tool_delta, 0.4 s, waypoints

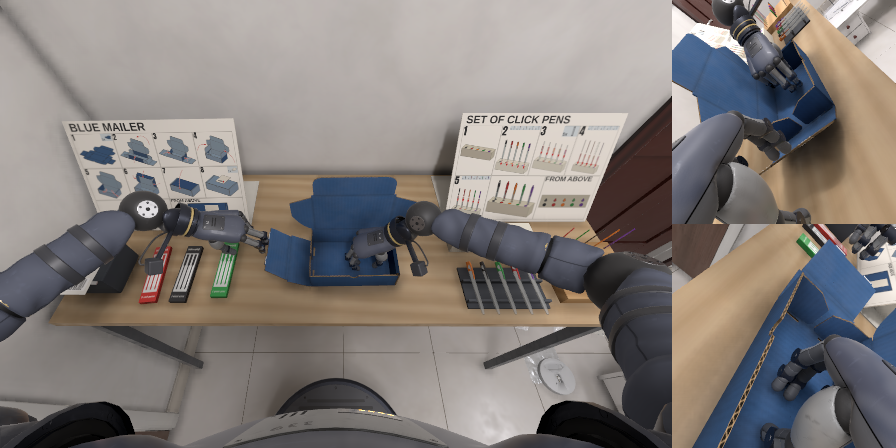R 77 654 342, 0 100 6, -100 0 0, 30, tips 15 21 124, 23 67 125, 6 65 124, -10 43 56, -22 42 51. L -213 569 338, 15 98 15, -98 16 -9, 57, tips 15 -13 124, 23 -85 126, 6 -86 125, -10 -40 66, -22 -39 60. Base. Head 0 54. Camera 672, 0 81 59, 100 0 0

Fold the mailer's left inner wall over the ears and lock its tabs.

R503496520500501500485t500508499i500501500m500502500r500500501l500499501 L497504513500500500479t500491500i500512500m500515500r500500500l500500500 B500500500 E499498
